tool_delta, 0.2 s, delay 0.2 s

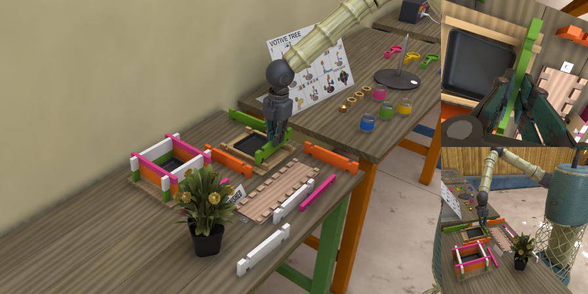R 182 824 1247, 1 100 0, 77 -1 -64, 11. Base. Camera 911, 0 57 82, 100 0 0

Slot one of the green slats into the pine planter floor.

R499501506502499501489 B500500500
